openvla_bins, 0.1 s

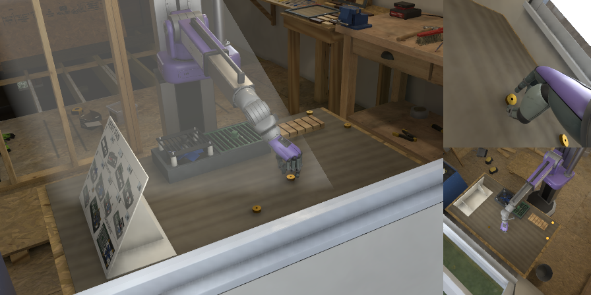R 227 81 1556, 7 88 48, 82 22 -52, 16, tips 15 23 122, 15 71 123, 6 37 87, -9 31 78, -18 32 70. Base. Camera 870, -7 -88 -48

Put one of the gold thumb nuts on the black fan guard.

128 130 129 128 128 128 45 128 128 128 128 128 128 128 128 128 128 128 128 128 128 128 128 128 128
